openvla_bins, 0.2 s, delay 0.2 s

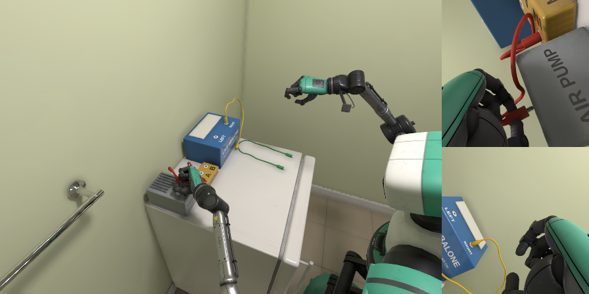R 275 -183 868, -44 29 85, -88 -34 -34, 13, tips 17 27 107, 18 67 108, 7 44 74, -10 40 66, -21 39 60. L -164 121 787, -93 6 36, -23 66 -71, 1, tips 19 -35 105, 18 -57 107, 7 -45 63, -10 -43 56, -22 -42 50. Base. Camera 1553, -1 -78 -63

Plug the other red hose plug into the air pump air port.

128 128 128 128 128 128 36 128 128 128 128 128 128 128 128 128 128 128 128 128 128 128 128 129 129 128 128 128 0 128 128 128 128 128 128 128 128 128 128 128 128 128 128 128 128 128 128
